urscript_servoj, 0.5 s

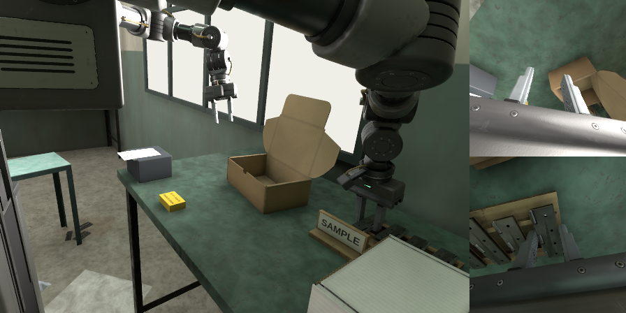R joints 79 17 -108 58 -58 -4 125, 657 -209 32, 17 3 -98, -15 99 0, 33. L joints 88 54 -96 98 -69 13 4, 512 328 171, -1 -34 -94, 76 -62 22, 44. Torso joints 799. Base. Camera 95 -570 372, 44 84 -33, 89 -45 6
servoj([1.3837, 0.2949, -1.8911, 1.0170, -1.0138, -0.0625, 2.1827]) # right
rq_move(177) # right
servoj([1.5392, 0.9500, -1.6790, 1.7084, -1.2058, 0.2229, 0.0624]) # left
rq_move(153) # left
set_torso([0.799])
set_base([0.000, 0.000, 0.0000])

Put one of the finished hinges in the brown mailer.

servoj([1.4546, 0.3379, -1.8799, 1.1434, -1.0706, -0.0679, 2.2350]) # right
rq_move(253) # right
servoj([1.5387, 0.9518, -1.6787, 1.7117, -1.2050, 0.2215, 0.0636]) # left
set_base([0.000, 0.000, -0.0001])
